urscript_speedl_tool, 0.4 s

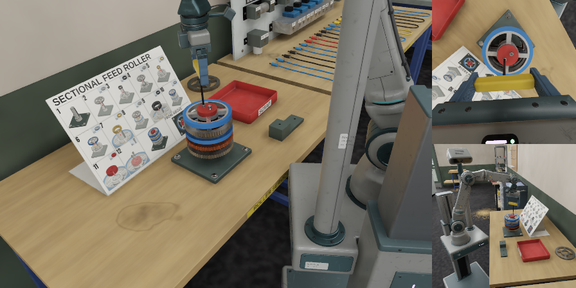R -70 400 867, 0 100 -1, 24 0 -97, 89. Base. Camera 682, -4 59 80, 100 7 0

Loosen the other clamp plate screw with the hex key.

speedl(in_tool([-0.006, -0.001, 0.002, 0.01, 0.00, -2.05]), a=5)
rq_move(71)
set_base([0.000, 0.000, 0.000])
